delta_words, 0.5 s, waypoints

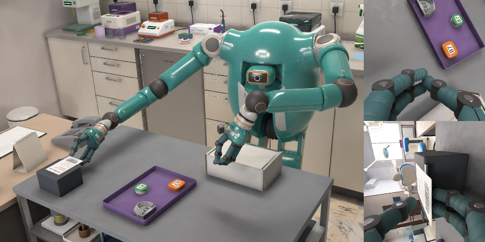R -455 770 1422, -48 23 -85, 13 97 20, 22, tips 0 -20 146, 12 19 147, -12 19 147. L 74 706 1228, -52 85 3, -36 -25 90, 0, tips 0 5 144, 12 -4 146, -12 -3 146. Base. Camera 853, -3 41 91, 100 7 0

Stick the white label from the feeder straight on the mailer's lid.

R right 0 tipaway 0 close 17t500510500i500492500m500492500 L away 1t500498500i500500500m500501499 B500500500
